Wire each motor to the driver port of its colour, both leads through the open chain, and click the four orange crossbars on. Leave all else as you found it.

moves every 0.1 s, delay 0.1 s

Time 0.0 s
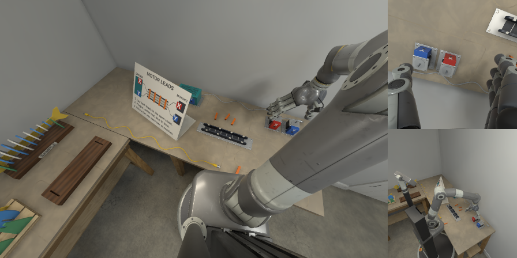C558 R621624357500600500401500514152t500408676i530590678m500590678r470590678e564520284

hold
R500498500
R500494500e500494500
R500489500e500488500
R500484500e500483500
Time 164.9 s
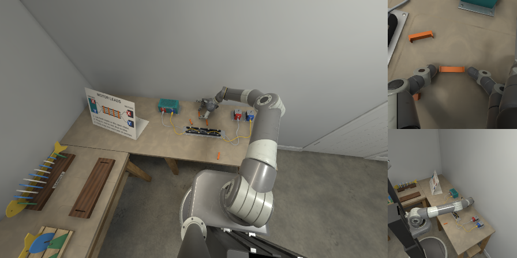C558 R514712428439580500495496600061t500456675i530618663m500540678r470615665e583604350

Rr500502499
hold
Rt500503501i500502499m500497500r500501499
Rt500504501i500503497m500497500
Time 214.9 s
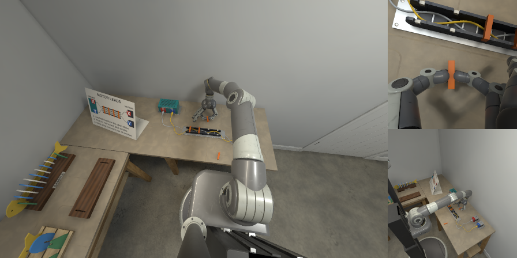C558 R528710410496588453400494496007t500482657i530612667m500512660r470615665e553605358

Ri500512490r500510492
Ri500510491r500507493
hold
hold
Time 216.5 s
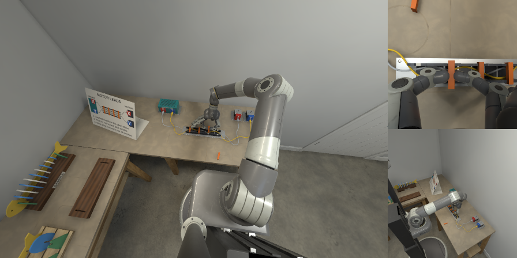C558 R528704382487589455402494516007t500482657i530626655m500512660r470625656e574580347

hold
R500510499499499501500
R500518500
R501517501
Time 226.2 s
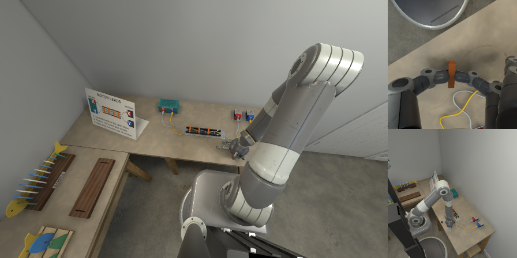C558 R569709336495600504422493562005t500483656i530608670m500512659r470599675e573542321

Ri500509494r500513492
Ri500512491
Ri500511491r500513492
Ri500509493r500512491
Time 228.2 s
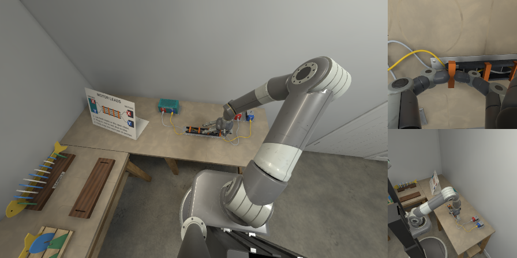C558 R547704378493600501401493516005t500483656i530625657m500512659r470626656e583556329

R497500504501499500500
R501500500
hold
R500500500
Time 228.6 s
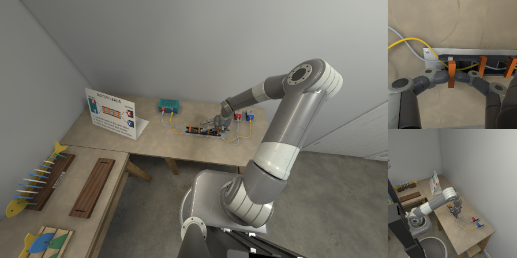C558 R546705381493600501401492513005t500483656i530625657m500512659r470626656e583556330

hold
R500505500
R500514500499500500500
R500517500
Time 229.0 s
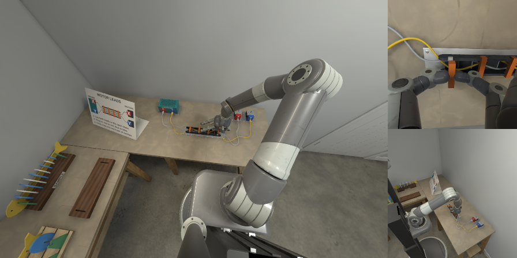C558 R546706381492600501401492513005t500483656i530625657m500512659r470626656e583558332

R500513500
R501507500
R501504500
R500504500
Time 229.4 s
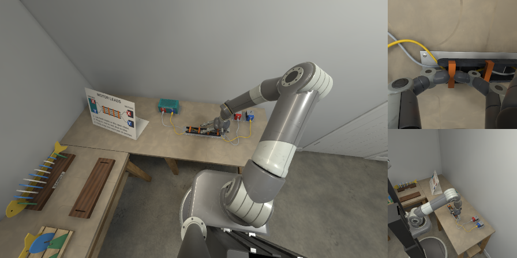C558 R546711381492600500401492513005t500483656i530625657m500512659r470626656e583561334

R499504500
R499504499
R500505499
R500507499
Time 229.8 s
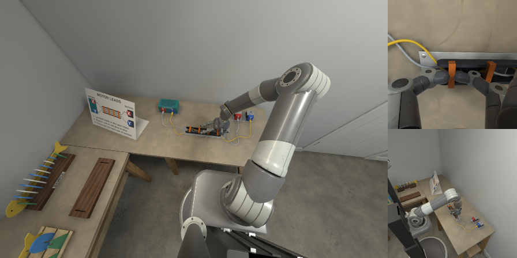C558 R546713381492600501401492513005t500483656i530625657m500512659r470626656e582562335

R500508499
R500506499
R500503499i500503497
R500499499
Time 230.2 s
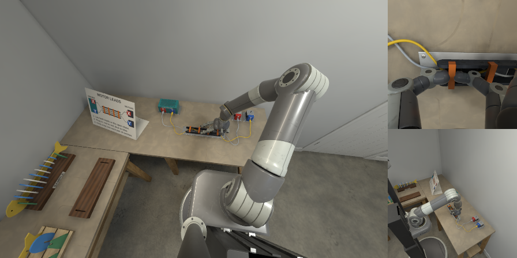C558 R546713381492600501401492513005t500484655i530625657m500512658r470626656e582562335

R500495499
R500495499
R500496499
hold
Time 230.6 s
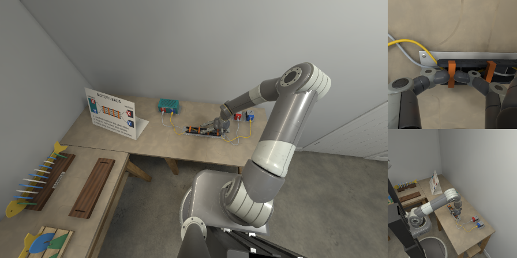C558 R546712380492600500401492513006t500483657i530626656m500512660r470626656e582561334

hold
Rt500506497i500501499m500489494
Rt500500499i500501500m500499500
Rt500498500m500501500
Rt500497499m500502499
Rt500497500i500500501m500503499
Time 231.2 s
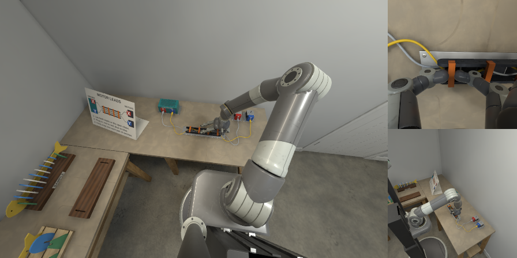C558 R546712380492600500401492513010t500481658i530626656m500514661r470626656e582561334

R500499500t500493500m500509499
Rt500490501m500513499r500500501
Rt500492501m500511500
Rm500506500r500499501
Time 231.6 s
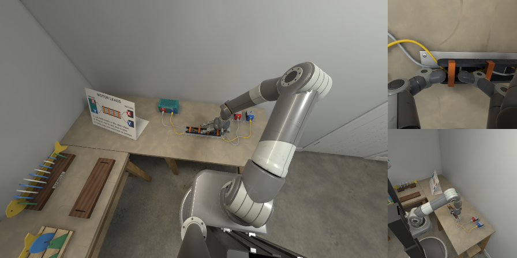C558 R546711380492600501401492513029t500473658i530624658m500525660r470626656e582561334

Rt500498500
hold
Rr500502498
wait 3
R501490500
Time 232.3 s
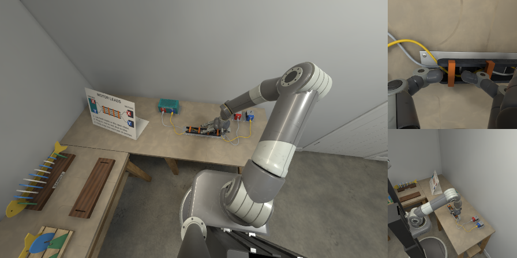C558 R546711381493600501401492513033t500471658i530624658m500526660r470623659e582561334

R499480501500500499500
R488477505498506498500
R474479510495513497500
R461481516493519496500
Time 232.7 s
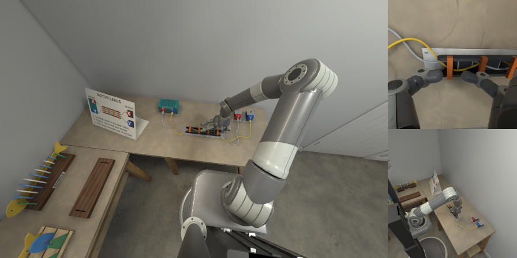C558 R542703382494600499402495519033t500471658i530624658m500526660r470623659e577556333

R455482519492522496500
R454481519491523496500
R455479518491523497500e471511516
R456477518491522498500
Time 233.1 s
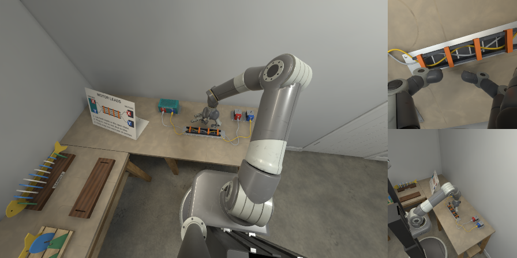C558 R523695389498599488414505551033t500471658i530624658m500527660r470623659e562558339

R457477518490522499500
R457477518490522500500
R457477517491521501500
R458476517491521502500
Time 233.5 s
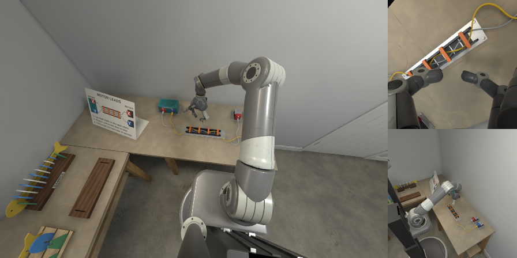C558 R504684397493596474437516576033t500471658i530624658m500527660r470623659e551564345

R459477517491521503500
R459477518492521504500
R459477518492522504500
R459477517492522505500
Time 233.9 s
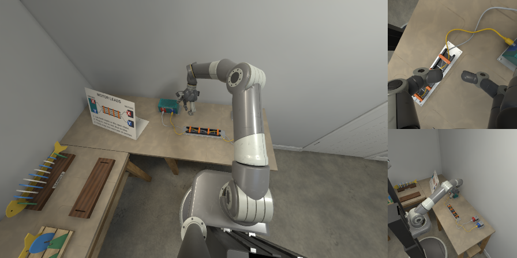C558 R484673404480592466463525590033t500471658i530624658m500527660r470623659e542571349

R458477517493521506500
R458477517494520507500
R459477516495521508500
R459477516495521508500e497508503
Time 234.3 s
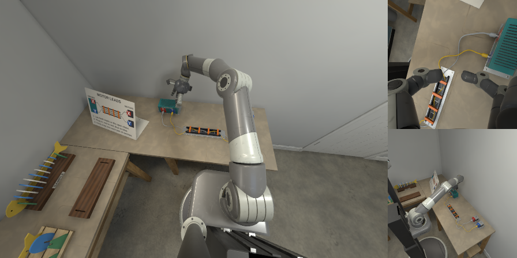C558 R465663412461586465491534594033t500471658i530624658m500527660r470623659e535577351

R460477516496521508500
R459478517497521509500
R458477516498520510500
R458477516499520510500
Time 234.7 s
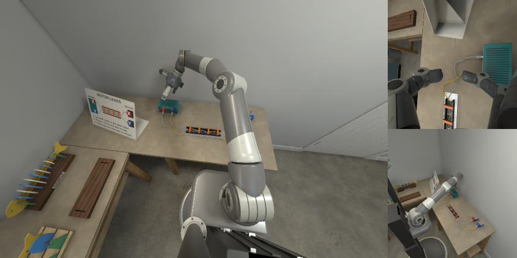C558 R446652419442578475516541590033t500471658i530624658m500527660r470623659e533579351

R459476516500521509500
R458477516500521509500
R457479516501521510500
R456483516503521510500
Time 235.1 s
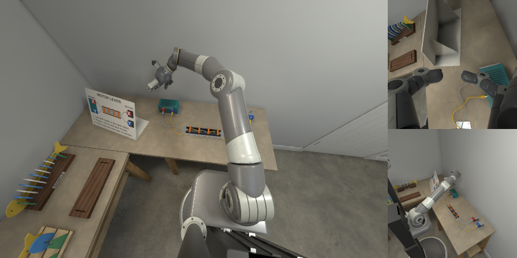C558 R426642426428569493536546581033t500471658i530624658m500527660r470623659e529575350

R457486516504520509500
R463492513503516507500
R472498510503513505500
R486501506
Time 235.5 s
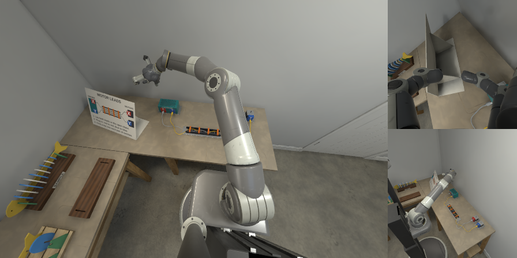C558 R409637433421560515551549571033t500471658i530624658m500527660r470623659e524573348

R497500502502503501500
hold
hold
B501500501
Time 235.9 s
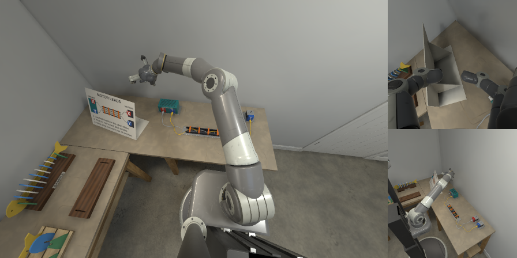C558 R406637434421558519553549569033t500471658i530624658m500527660r470623659e523573347

B508500510
B521500526
R497502500 B534501538
B544501546
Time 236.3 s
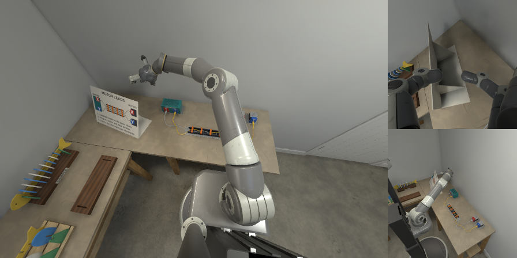C558 R406636434421558520553549569033t500471658i530624658m500527660r470623659e522573350

R500501501 B549502552
B549502554
B543501549
B533500537
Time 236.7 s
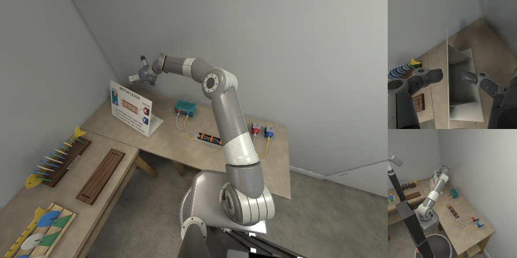C558 R406637433421558519553549569033t500471658i530624658m500527660r470623659e522573349

B520500522
R502498499
R503498499
hold
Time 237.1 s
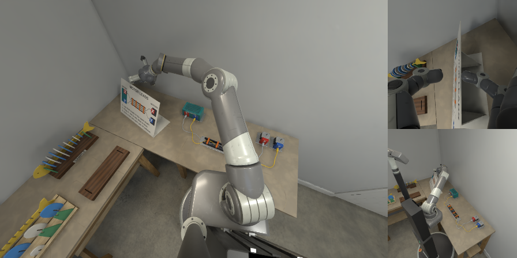C558 R406637434421559520553548569033t500471658i530624658m500527660r470623659e524573347

hold
hold
R500500500
hold
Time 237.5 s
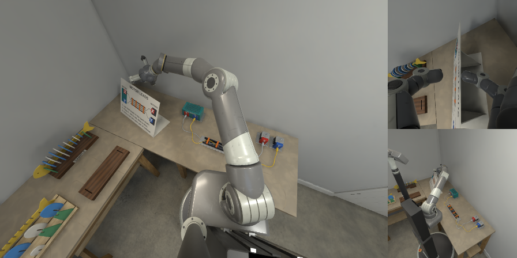C558 R406637434421558519553549569033t500471658i530624658m500527660r470623659e524573347

hold
hold
hold
R499508501
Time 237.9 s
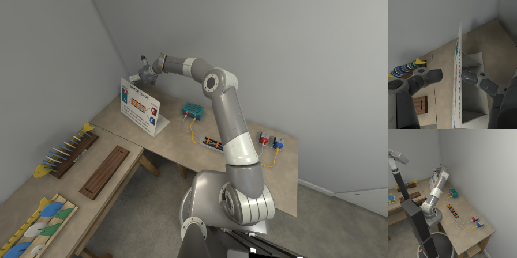C558 R406637434421558520553549569033t500471658i530624658m500527660r470623659e523573347

R497517503
R496522504
R496522504
R497521502
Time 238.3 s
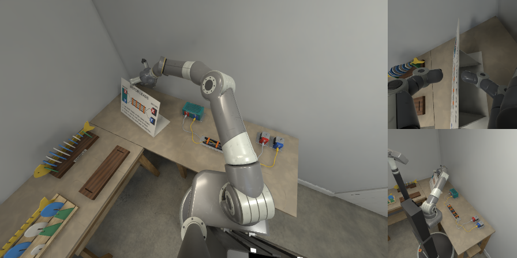C558 R405644435421559519553549569033t500471658i530624658m500527660r470623659e522579349

R496519500
R496517497
R495515494
R495515493
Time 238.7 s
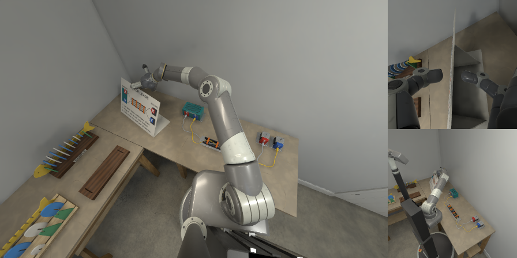C558 R403653434421559519553549569033t500471658i530624658m500527660r470623659e520583351

R496513494
R497508496
hold
hold
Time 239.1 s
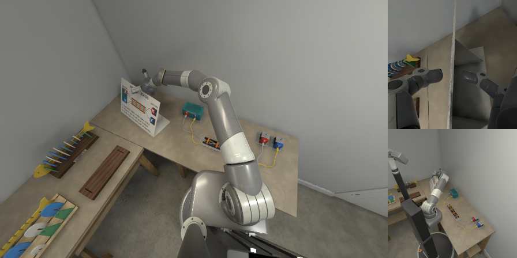C558 R401657432421558520553549569033t500471658i530624658m500527660r470623659e520584351

hold
Rt500505500i500501499m500496500r500502498
Rm500495500
Rt500505500
Rt500504500m500495500
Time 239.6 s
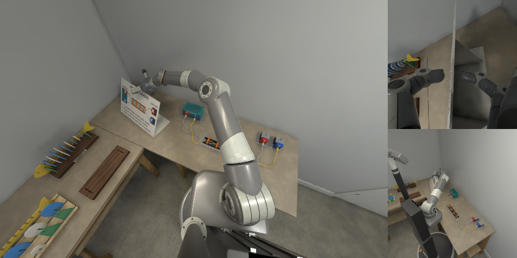C558 R401657432421558520553549569025t500475658i530623659m500523660r470622659e520584351

Rm500495500
Rt500503500m500495500
Rt500503500m500495500
Rt500504500m500495500
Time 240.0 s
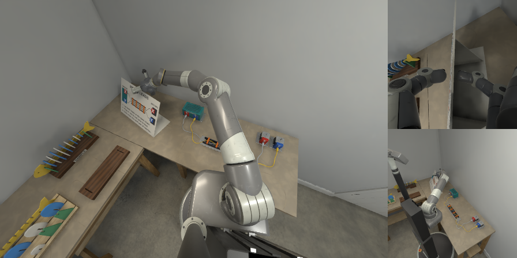C558 R401657432421558520553549569016t500478658i530623659m500517660r470622659e520584351

Rt500504500m500495500
Rt500504500m500495500
Rt500504500m500495500
Rt500504499m500495500
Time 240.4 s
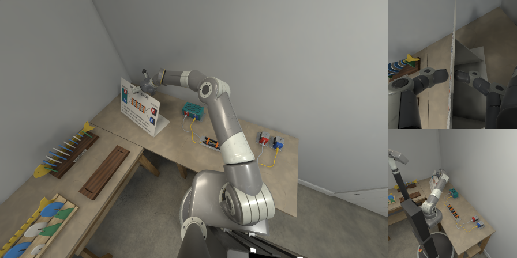C558 R401657432421558520553549569007t500482658i530623659m500512660r470622659e520584351

Rt500505499m500495500
Rt500505500m500501500
Rt500504500m500502500
Rt500501499m500495498r500502498
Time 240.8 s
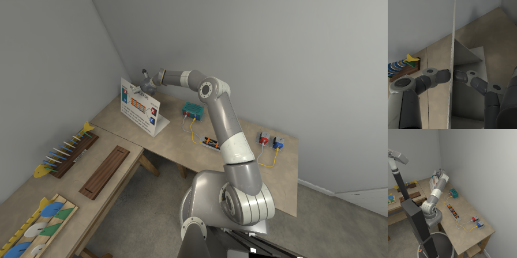C558 R401657432421558519553549569001t500486658i530623659m500511661r470622659e520584351

Rt500505496i500499501m500485492r500499501
Rt500509493i500495504m500478486r500495504
Rt500512492i500491507m500478485r500492506
R500498499i500491507m500479486r500491507
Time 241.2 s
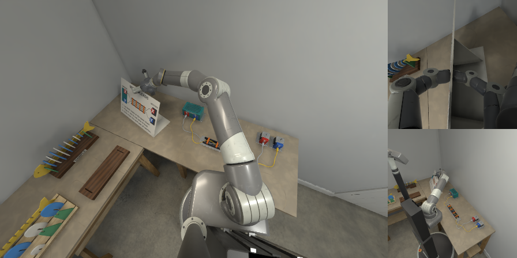C558 R401658432421559519553549569000t500487657i530618663m500507659r470617663e520584351

R496494493503500498500i500492506r500492506
R490490486506500496500i500492505r500492505
R484487479509500493500i500492505r500493504
R482485476510500491500i500492505r500495503
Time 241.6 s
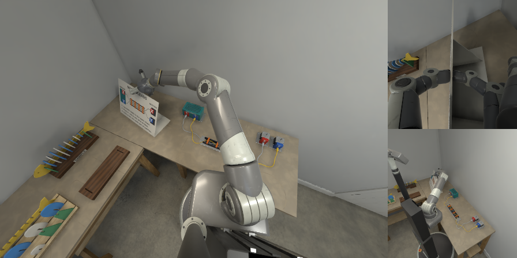C558 R397654427425561524556539573000t500487657i530608670m500507659r470607670e517576347

R481481475511500492500i500492505r500493504
R484478475510501492500i500493504r500493504
R500480475507503494500
R518484475504505497500
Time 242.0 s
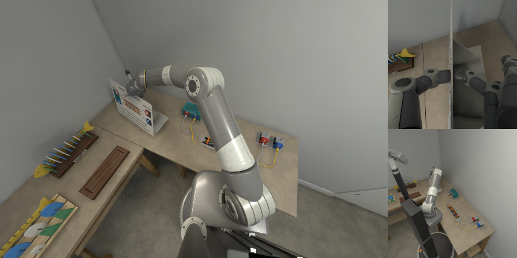C558 R392646416432565535560522577000t500487657i530600674m500507659r470600674e509560335

R534492476501506498500i500498501r500497501
R540497477500507499500
R539499477500507499500
R539499477500507499500r500497501
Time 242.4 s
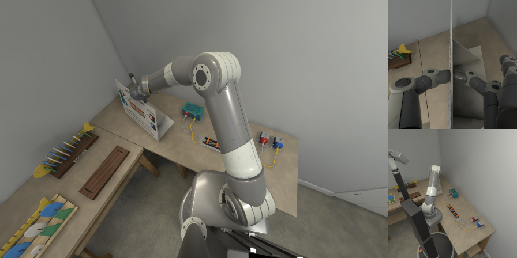C558 R408644406437565543568520570000t500487657i530599675m500507659r470597675e516545325

R540499476499507500500
R541500476499507500500
R541500477499507500500
R539500477499507499500
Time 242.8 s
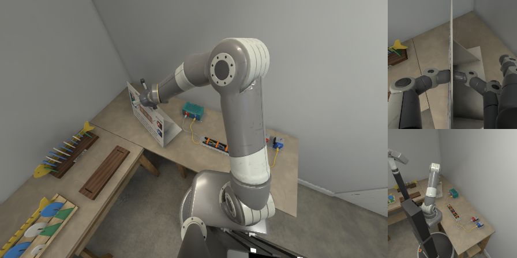C558 R426644396442565549576521562000t500487657i530598675m500507659r470595676e526535316

R537501478500507499500
R534504481500506500500
R522510488499503500500e507496495
R512516497498501500500
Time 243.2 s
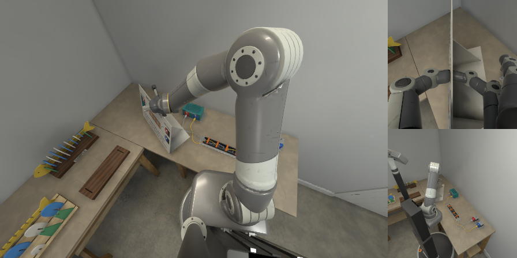C558 R440646388446565554581520555000t500487657i530598675m500507659r470595676e531529310

R511516505497501503500
R517511511495500507500e531513525
R523508514493500509500e542517527
R524508515493500510500e550522529
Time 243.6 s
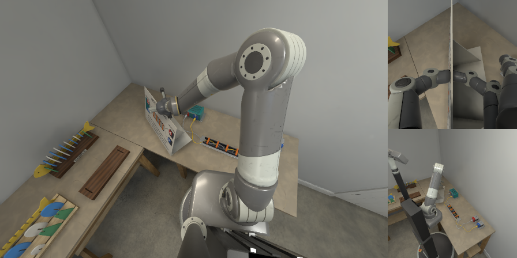C558 R447652392442564550579531553000t500487657i530598675m500507659r470595676e542535319

R522509515494499510500e552527528
R520509514494499510500
R517508511495500508500
R513506509496500507500
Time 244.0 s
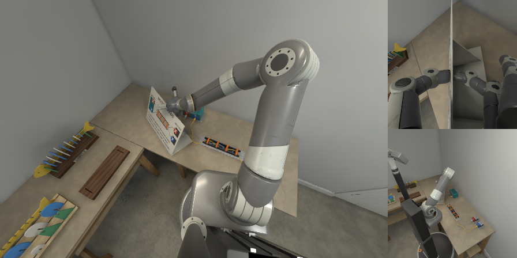C558 R456656397434560545574545549000t500487657i530598675m500507659r470595676e562546329

R506504504
hold
R500499500
hold
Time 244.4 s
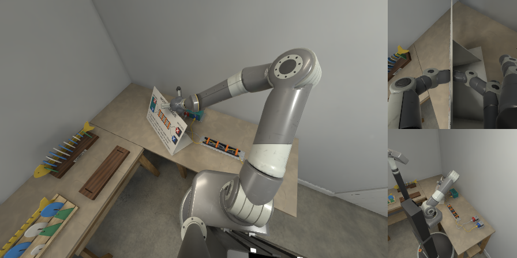C558 R458657399432559544573548549000t500487657i530598675m500507659r470595676e568550332

R501499500500500501500
hold
R500500500t500508496m500487493
Rt500501499m500497499
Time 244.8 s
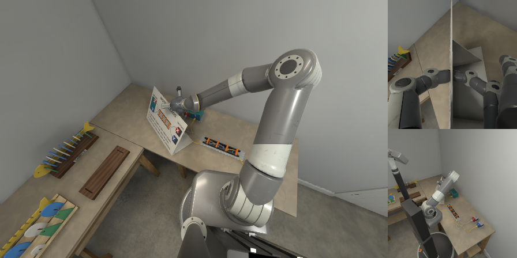C558 R458658399431558544572549549000t500487657i530598675m500507660r470595676e569551332

Rt500499500m500501500
Rt500497500m500502500
Rt500496499m500503499
Rt500494499i500505497m500508499r500505497
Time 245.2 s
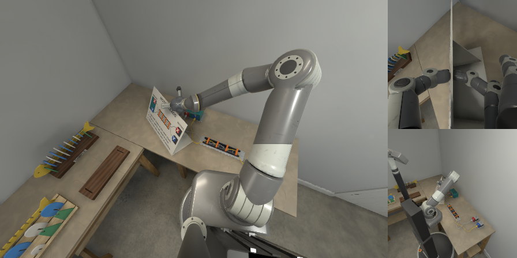C558 R457657399431558544572549549002t500484657i530598675m500510660r470595676e569551332

Rt500486500i500515491m500518499r500516491
Rt500488501i500516490m500516500r500517491
Ri500516489r500521487
Rt500496501i500513490m500504501r500516489
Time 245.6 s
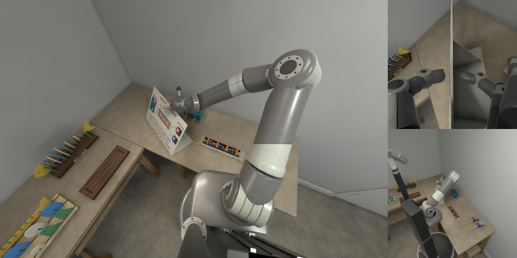C558 R457658399431558544572549549030t500473657i530613666m500526660r470612667e569551332

Ri500510492r500511491
Ri500507494r500506495
Rr500502498
Ri500502498
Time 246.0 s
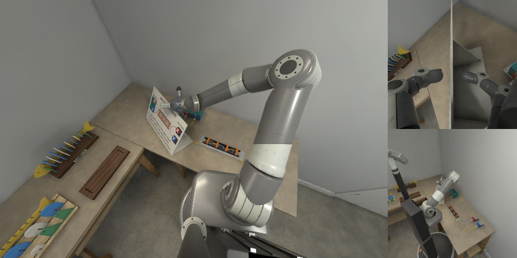C558 R457658399431558544572549549033t500471658i530623658m500527660r470621660e569551332

Rr500504496
hold
Rr500504496
R502497500
R505489503r500503497
R509480505
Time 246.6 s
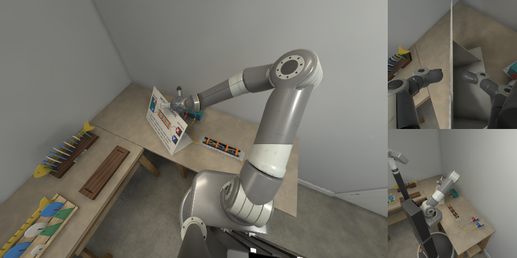C558 R459655399431558544572549549033t500471658i530624657m500527660r470621660e570550331

R512472506500500499500
R518471503498501497500
R530479495493504494500r500503497
R542487487489507490500
